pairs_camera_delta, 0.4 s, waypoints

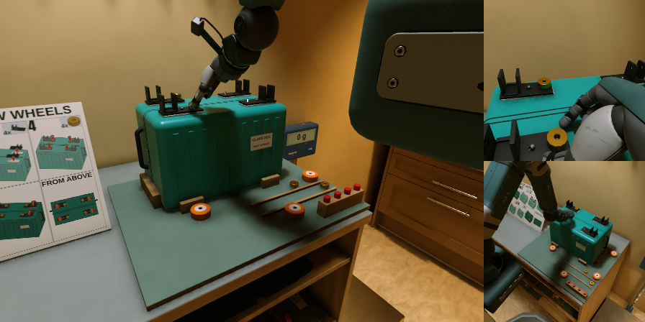R -109 -138 638, -61 71 34, 3 -40 91, 22, tips 15 21 124, 15 73 125, 6 43 74. Base. Camera 399, 1 -91 -41

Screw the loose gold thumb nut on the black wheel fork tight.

position x=-2 y=-2 z=+0 rotation rx=+3.3 ry=-9.2 rz=-27.3 thumb thumb_x=+0 thumb_y=-1 thumb_z=+0 index index_x=+1 index_y=+0 index_z=+0 middle middle_x=+0 middle_y=+0 middle_z=+0 | base forward=+0 left=+0 turn_left=+0.0
